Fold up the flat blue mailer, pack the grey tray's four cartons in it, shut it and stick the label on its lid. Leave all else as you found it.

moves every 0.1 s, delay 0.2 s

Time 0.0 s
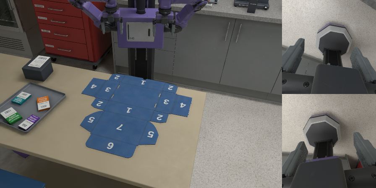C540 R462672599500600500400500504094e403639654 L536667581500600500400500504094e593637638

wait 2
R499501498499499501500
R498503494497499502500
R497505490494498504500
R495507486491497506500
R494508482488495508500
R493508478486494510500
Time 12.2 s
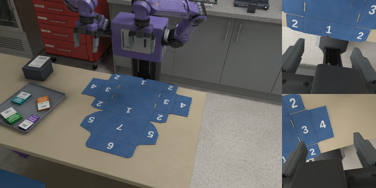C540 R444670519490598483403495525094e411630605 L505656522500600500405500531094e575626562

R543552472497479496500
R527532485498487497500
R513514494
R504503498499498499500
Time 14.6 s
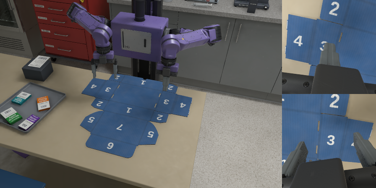C540 R458688509500598479400500501094e415638593 L532688484494598480404500526000e596649551

hold
R501514500499500500500 L501518501499500500500
R501528500498500500469 L501535501
R501538501 L502548501498500500500
R501539500498500499460e490511496 L501546501498500501500e512520498
R501538501498500499468e491512495 L501540502498500501500
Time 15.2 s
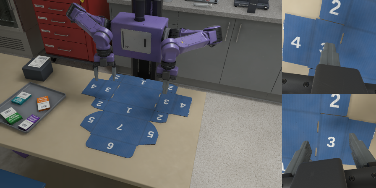C540 R459697509500597478400500501049e414639592 L532700484495597478404501526000e599653551

R501537501498500499470e492513495 L501533502
R501531501e495510495 L500525501
R501526501499499500495 L500519500
R500520500 L500515500
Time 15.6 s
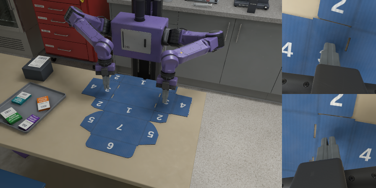C540 R459710510500597476400501501000e411644591 L533711485494597477403500526000e602658550

R500516500 L500512500
R500510500 L500509501
hold
hold
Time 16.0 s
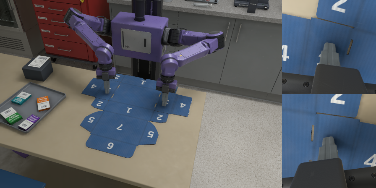C540 R459713510501597474400501500000e410645590 L533713485494597476403500526000e602659550

R491508516502503500500 L492508516501502500500
R483507532502506500500 L483507532501503500500
R475507545502508500500e472488532 L476507546502505500500
R473507548502509500500e472490534 L473507550503505499500
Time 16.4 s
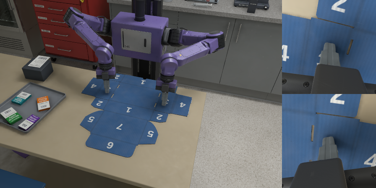C540 R457713514500597474400501503000e407643593 L531713489493597475404500528000e603659551

R473507547502508500500e473492535 L473507547504505499500
R475508546503508500500e475494535 L475507546505504499500
R475508547505508500500e476497535 L476507547505504499500
R473508548506508500500e477500535 L475508549505504498500
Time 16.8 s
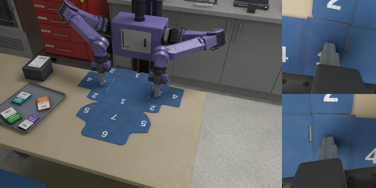C540 R448713531498597475401501513000e397639607 L522713506493597478406500533000e602656552

R473508548507507500500 L474508548505504498500
R475508545506506499500 L476508544505503499500
R483508532505504500500 L483507531e490494496
R490508516 L491507516
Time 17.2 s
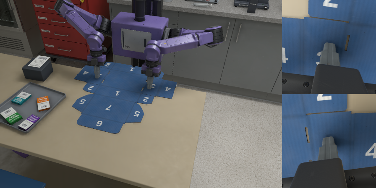C540 R440713548497598480402501522000e389639620 L513713523493598482407501537000e598651551

R496508505503501501500
hold
hold
R500507493501499500500 L501507493
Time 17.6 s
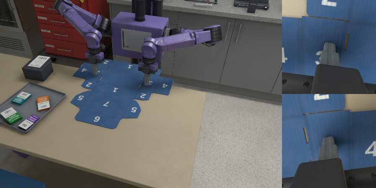C540 R438713551496598482403501524000e388639624 L512713527493598483407500538000e597650551

R503507487500499500500 L502507486500500500500
R503507485 L502507485
L502507488
hold
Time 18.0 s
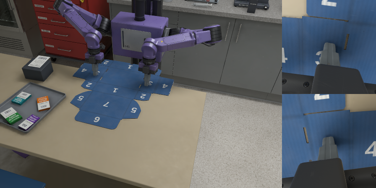C540 R439713549496598482403501523000e389638621 L512713524493598483408500538000e597651551

R501507495 L501507495
R500507496499499500500
hold
R500507496500500500500
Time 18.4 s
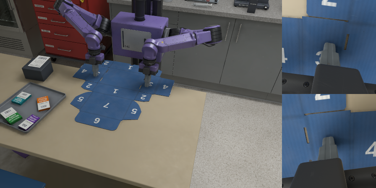C540 R439713549496598482403500523000e390638620 L512713524493598484408500538000e597651551

hold
hold
R501492496e499500502 L501488492503502503500
R504478498e502495506 L502471488507505508510
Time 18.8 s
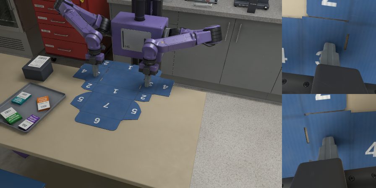C540 R439713549496598483403500523000e390638620 L512713524493598484408499538000e597651551

R515471503501501499500e508489505 L503467481514511516507
R527474512503502499500e515483500 L506477480519515522514
R536485517505503499500e520482494 L507489477523518527500
R539493516506503499500e522483491 L508495474525519528510
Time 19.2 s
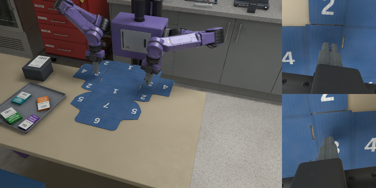C540 R443706550497599484403501524000e392635621 L513704518476597500414479546015e603656552

R540498517506503498500e522485489 L508497473525519528500
R541498518506502498500e522487489 L508496475524519528511
R541498519505502498500e523488489 L509496476524518528500
R540498519506503498500e524489489 L510497475524518528510
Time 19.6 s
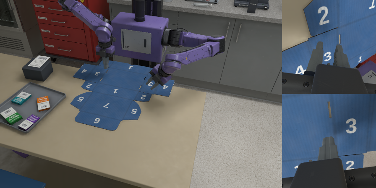C540 R460703556498600492404500528000e401629618 L516702508448574542445433550036e602665548

R538498517505503498500e522490490 L510499476523517526500
R534498515505503498500 L510499478521516523500
R527498512504502498500 L507500483516513518511
L504500490508508511500
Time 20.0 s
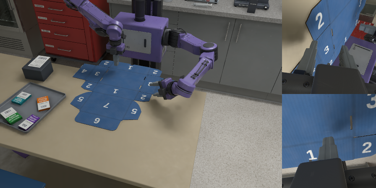C540 R472703562499600497405500531000e409625614 L520701500441544568476410537045e589673539

R506500503
hold
hold
hold
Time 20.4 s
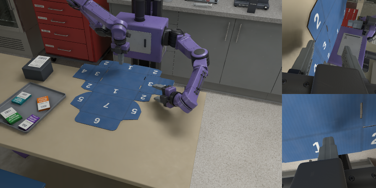C540 R476702564501600500405501532000e412624613 L521701497442533574487406531056e582677535

hold
R499511500 L499501500
R499521501 L498502501
R499529501500499501500 L497504501501501499500
R499529500e501507487 L497504501
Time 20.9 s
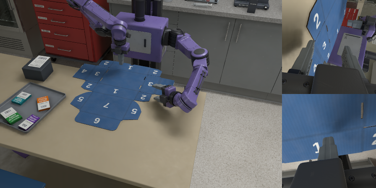C540 R475707564500600500405500532000e412625612 L521702498442533574487406531056e582677535

R499523500
R499516500
R500511500
R500509501
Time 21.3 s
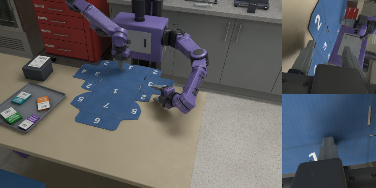C540 R475715564500600500405500531000e412627608 L520703498443533575486406531056e581677535

R500507501
R500504500
hold
hold
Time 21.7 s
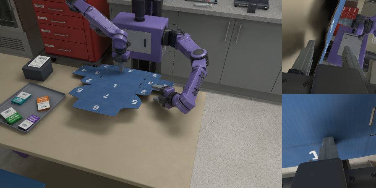C540 R475717564500600499405500531000e412627608 L520703498443533575486406531056e581677535

hold
L487500504500502499500
L473500509501504499500
L462500512501506498500
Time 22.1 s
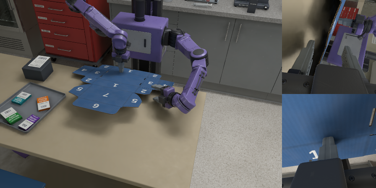C540 R475717564500600500405500531000e412627607 L518703499444533576486406531056e580677535

L463501512501506498500
L475501508
L488500504500502499500
hold
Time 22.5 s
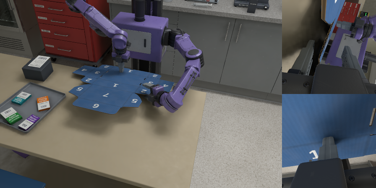C540 R475717564500600500405500531000e413627607 L506703502450533580486406531056e573677533

hold
hold
L500500499500500500460
L500500499500500500460
L500500500500500500460
